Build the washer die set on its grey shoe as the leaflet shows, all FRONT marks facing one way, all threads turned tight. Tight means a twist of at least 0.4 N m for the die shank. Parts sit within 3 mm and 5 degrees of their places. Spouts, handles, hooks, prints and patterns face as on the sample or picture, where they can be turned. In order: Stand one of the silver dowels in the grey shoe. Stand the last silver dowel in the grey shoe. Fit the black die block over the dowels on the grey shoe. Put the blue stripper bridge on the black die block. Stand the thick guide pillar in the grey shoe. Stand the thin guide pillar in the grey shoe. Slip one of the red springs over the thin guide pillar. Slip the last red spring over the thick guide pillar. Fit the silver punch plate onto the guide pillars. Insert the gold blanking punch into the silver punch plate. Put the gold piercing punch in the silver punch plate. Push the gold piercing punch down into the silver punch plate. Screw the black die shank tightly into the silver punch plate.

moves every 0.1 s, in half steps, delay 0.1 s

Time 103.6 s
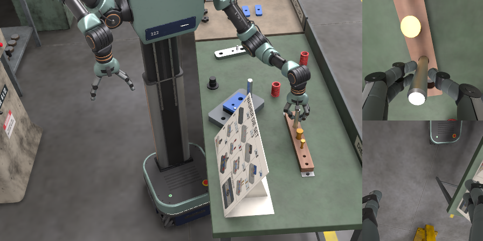C545 R421751547500600500593500536126t500425646i512574647m488574647e378653602 L607837587507600498404507527016t500516645i512484646m488482646e568785659

Lt500501500i500505500m500504500
Lt500501500i500499500m500504501
Lt500494497i500504498m500503499
Lt500479491i500513494m500511495
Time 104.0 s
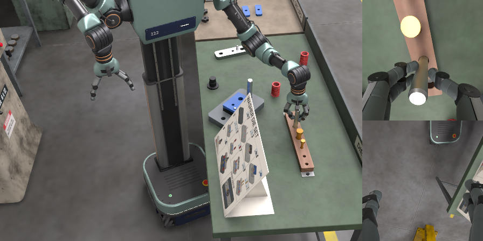C545 R421751547500600500593500536126t500425646i512574647m488574647e378653602 L607837587507600498404507527014t500517646i512486647m488485647e568785659

Lt500473486i500520491m500516492
Lt500476488
Lm500517492
hold
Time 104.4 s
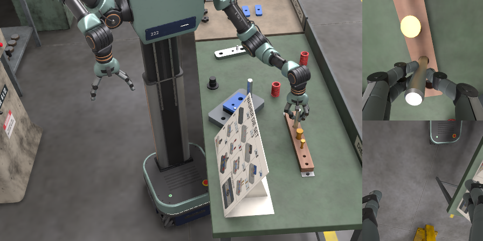C545 R421751547500600500593500536126t500425646i512574647m488574647e378653602 L607838587507600498404507527009t500512645i512486646m488486646e568785659

hold
L499478503
L499458503
L496436508500502500500t500477488i500521491m500518492
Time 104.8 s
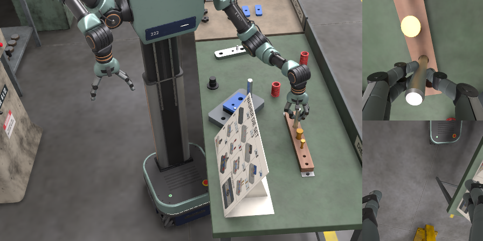C545 R421751547500600500593500536126t500425646i512574647m488574647e378653602 L607837587507600499404507527009t500512645i512486646m488486646e568785659

L488426518500504500500t500478489i500519492m500516493
L470428545500510500500t500475486i500522490m500519491
L450438572500514500500t500472484i500524489m500521490
L440454586500516500500t500470481i500527487m500524488
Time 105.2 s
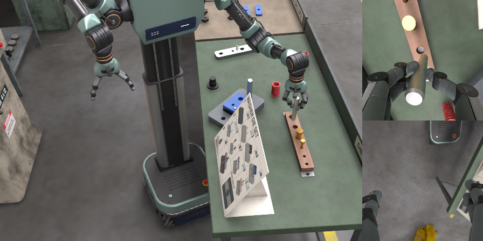C545 R421751547500600500593500536126t500425646i512574647m488574647e378653602 L603822593507600498405507531009t500512645i512486646m488486646e572783664

L442466582500516500500
L459476557501512502500
L477480530501508502500t500470482
L491486511
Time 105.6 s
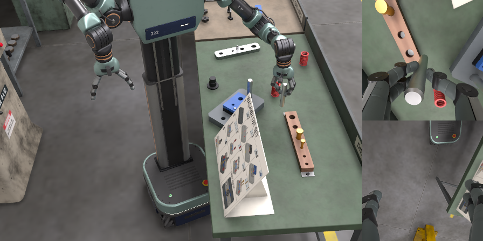C545 R421751548500600500593500536126t500425646i512574647m488574647e378653602 L593815607507600497409508540008t500512644i512487646m488486646e578779683

hold
L498498501
hold
hold
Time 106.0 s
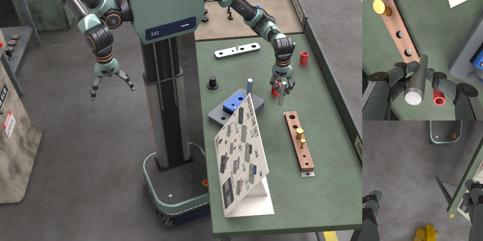C545 R421751547500600500593500536126t500425646i512574647m488574647e378653602 L593815607507600497409507541008t500512644i512487646m488486646e580777685

hold
L498496504
L498496504
hold
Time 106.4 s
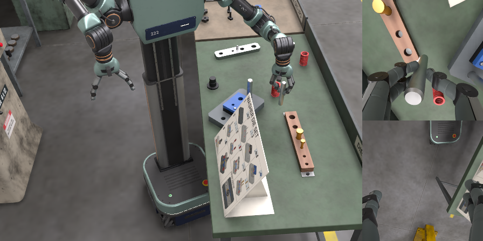C545 R421751547500600500593500536126t500425646i512574647m488574647e378653602 L593815608507600497409507541008t500512644i512487646m488486646e580777685

L499496503
hold
hold
B498498499
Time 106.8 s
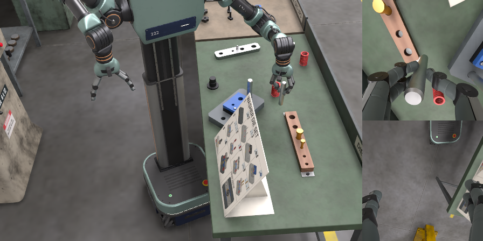C545 R421751547500600500593500536126t500425646i512574647m488574647e378653602 L593815608507600497409507541008t500512644i512487646m488486646e580777686

B492492494
B482484488
B472475482
B464467477
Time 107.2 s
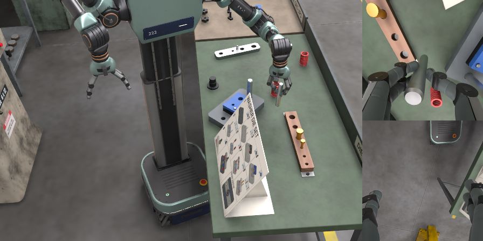C545 R417751549499600501594500534126t500425646i512574647m488574647e373653605 L590816607506600497410506543008t500512644i512487646m488486646e576776686

B458461472
B452458469
B450456468
B450456468
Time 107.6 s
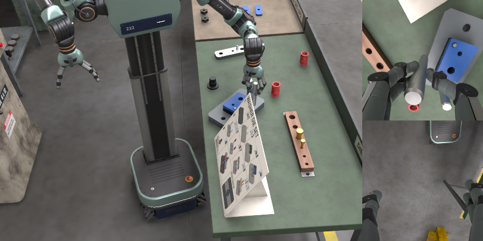C545 R381751567501600500597499526126t500425646i512574647m488574647e347654624 L558814610507600497414507551008t500512644i512487646m488486646e557776688

B453458469
B456462471
B462466474
Lt500471483i500527486m500524487 B469472479
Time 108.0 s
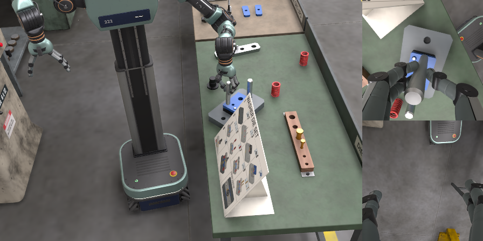C545 R353751585501600500598499518126t500425646i512574647m488574647e321653646 L533814613506600496418507557008t500512644i512487646m488486646e535777692

B479480485
B488489492
hold
hold
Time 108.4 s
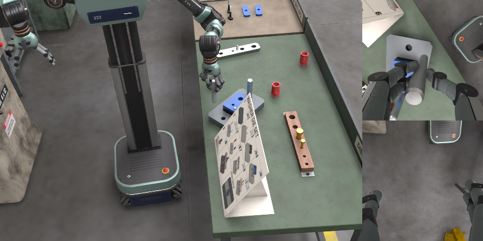C545 R336751597501600500599499513126t500425646i512574647m488574647e308653659 L517814617506600495421508561008t500512644i512487646m488487646e524777695

hold
hold
hold
hold
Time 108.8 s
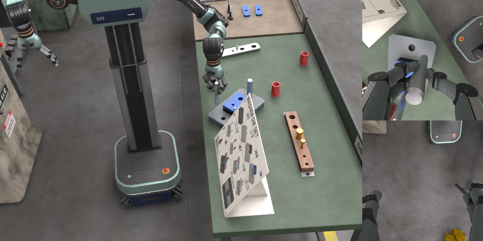C545 R339751595500600501599500513126t500425646i512574647m488574647e309653659 L520815615505600496421507561008t500512644i512487646m488487646e524777695

hold
hold
hold
hold
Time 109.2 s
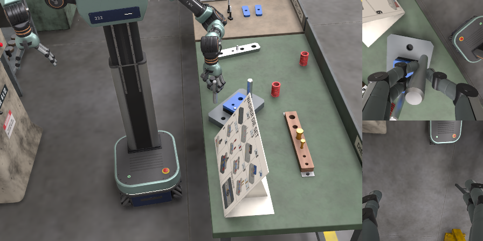C545 R337751597501600500599499513126t500425646i512574647m488574647e308653659 L518814617506600496421507561008t500512644i512487646m488487646e524777695

L514508488
L523518475
L535530462
L539536455
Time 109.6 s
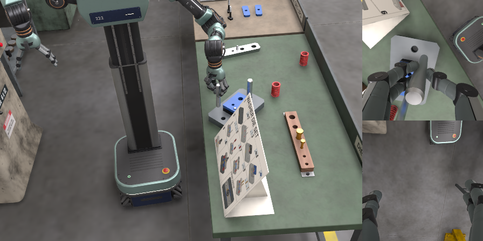C545 R338751596500600500599500513126t500425646i512574647m488574647e308653659 L522818612506600496421507561008t500512644i512487646m488487646e522778693

L530540468
L512534487
L503520500
hold
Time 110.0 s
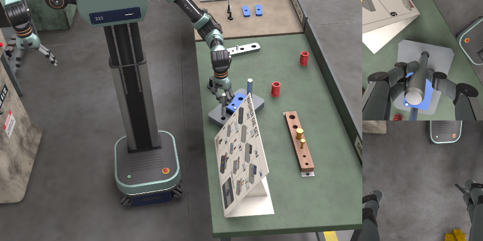C545 R338751596500600500599500513126t500425646i512574647m488574647e308653659 L528826606506600496421507561008t500512644i512487646m488487646e518782687

hold
hold
hold
hold
